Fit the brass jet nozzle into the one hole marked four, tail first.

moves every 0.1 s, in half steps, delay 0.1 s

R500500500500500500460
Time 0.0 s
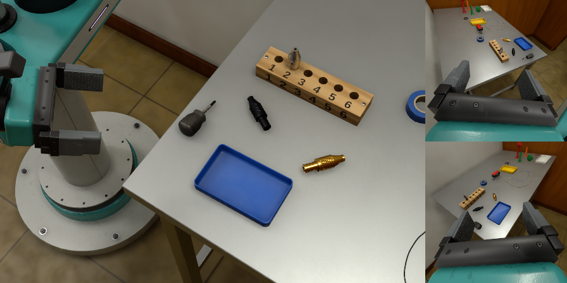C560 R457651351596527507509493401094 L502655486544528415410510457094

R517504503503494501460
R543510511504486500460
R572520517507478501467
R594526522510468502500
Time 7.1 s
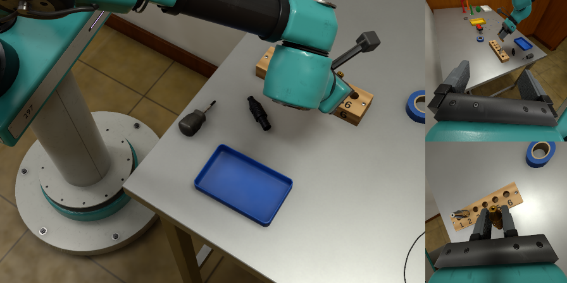C560 R544698395545572553568512427023 L502655486544528415410510457094

R500496533523486469500
R500498533525486468500
R500500533524486467500
R500500529523486469500
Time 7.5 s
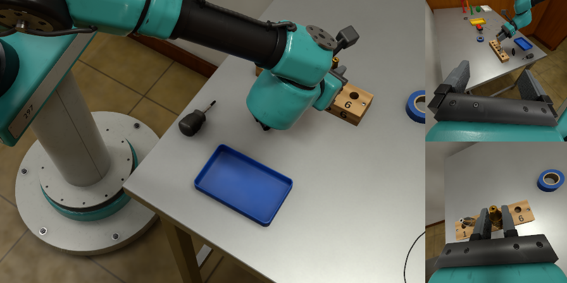C560 R543697403554547570577505437023 L502655486544528415410510457094

R500500524520488473500
R501504515517492479500
R501504511512494483500
R500504504506496490500
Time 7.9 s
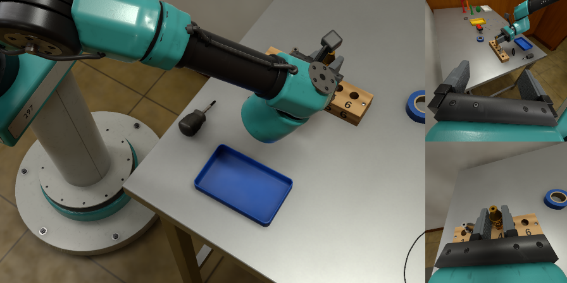C560 R543698406555533577581500442023 L502655486544528415410510457094

R499504503
hold
hold
hold
R498502501502500499500
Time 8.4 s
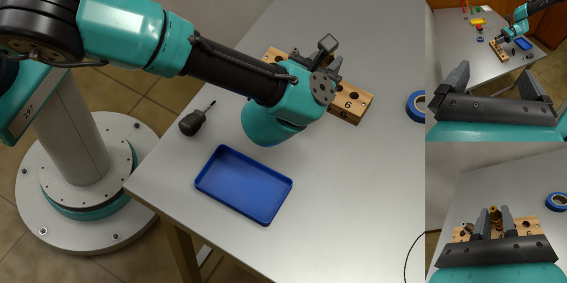C560 R543698407555531577582500442023 L502655486544528415410510457094

R496506502
R496508502501500497500
R498508501
R498510501502500499500
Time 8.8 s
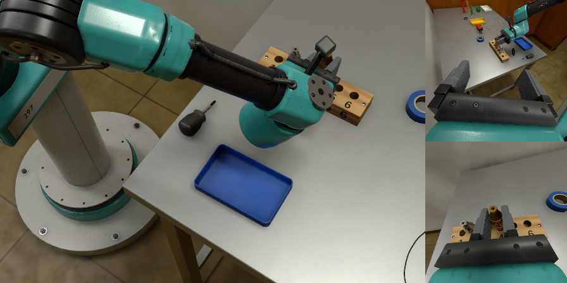C560 R543700407555530578582499442023 L502655486544528415410510457094

R500510500
R500510500
R501512502
R500512500
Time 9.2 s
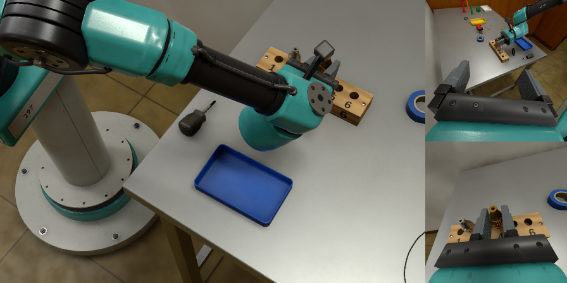C560 R543702407555530578582499442023 L502655486544528415410510457094

R500512500
R500510500
R500510500
R501510502
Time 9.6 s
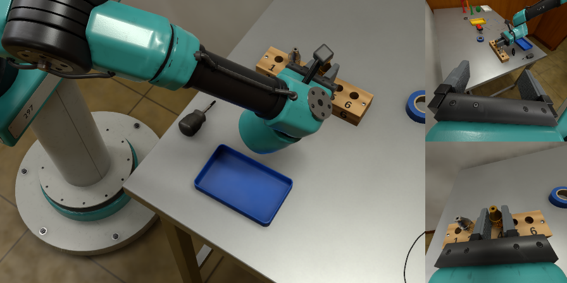C560 R543705407555529578582499442023 L502655486544528415410510457094

R501510502
R500510500
R500508500
hold
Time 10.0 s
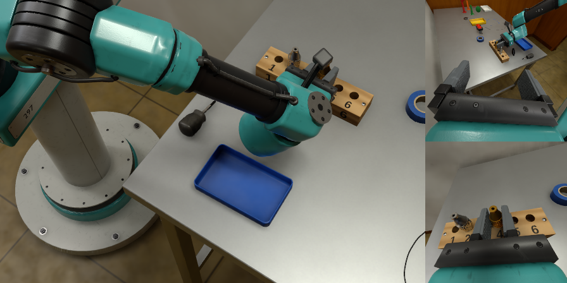C560 R543706407555529578582500442023 L502655486544528415410510457094

hold
R500500500
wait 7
R500500500500500500521
R500502500
hold
hold
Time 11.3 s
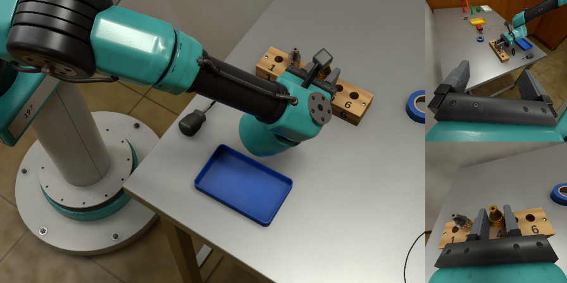C560 R543707407555529578582500442043 L502655486544528415410510457094

hold
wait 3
R499496498
R493482490
R483466479
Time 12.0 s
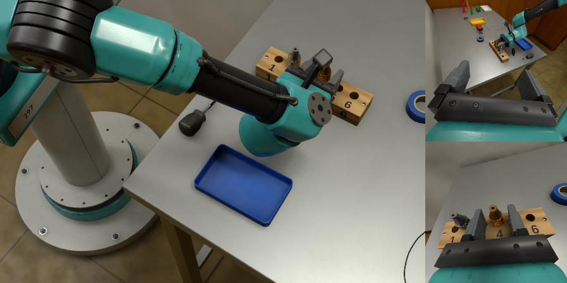C560 R542706407555529578582500442044 L502655486544528415410510457094

R474442464
R470430455
R467430454
R474444464
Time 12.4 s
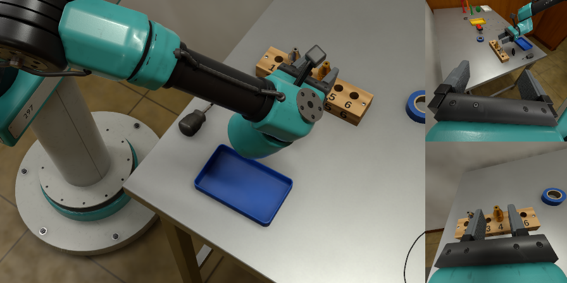C560 R536691397556529578581499442044 L502655486544528415410510457094

R481460474
R488474484
R494486492
hold
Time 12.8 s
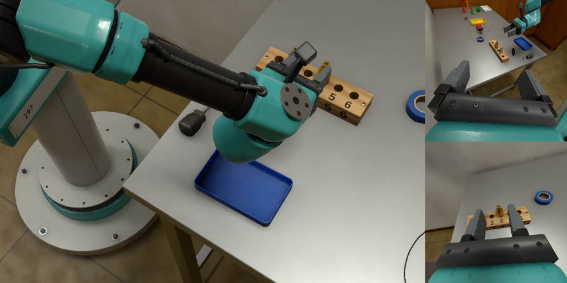C560 R533685393555529578582500442044 L501655486544528415410510457094

hold
hold
hold
hold
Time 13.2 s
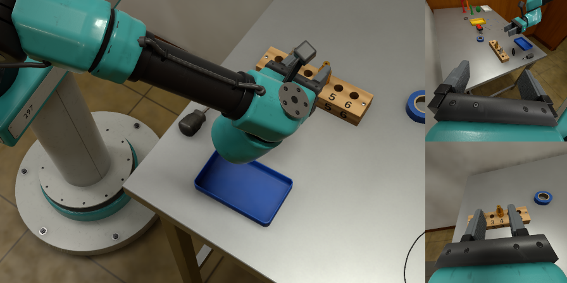C560 R533685393555529578582500442044 L502655486544528415410510457094

hold
hold
hold
hold
